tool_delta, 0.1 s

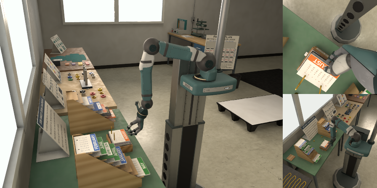R -66 825 1343, -83 54 -16, 52 84 16, 10, tips 15 35 124, 22 59 125, 4 60 125. Base. Camera 1750, 1 38 92, 100 -2 0

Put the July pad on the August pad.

R505503462500502502501t500499500i500500500m500500500
